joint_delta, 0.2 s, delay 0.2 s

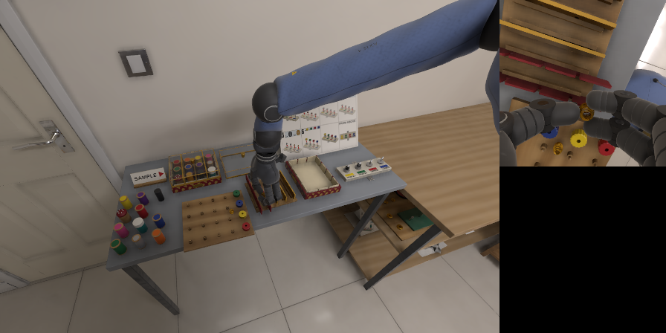R joints 111 20 -117 121 -63 8 -29, 601 -8 74, -1 1 -100, -80 -60 0, 4, tips 0 -14 158, 15 13 160, -15 12 160. Torso joints 654. Base. Head 4 43. Camera 140 2 655, 72 6 -69, 7 -100 0

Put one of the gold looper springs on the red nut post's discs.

R514584462476495505499496t500501499i500498499m500498499 B500500500 E500500
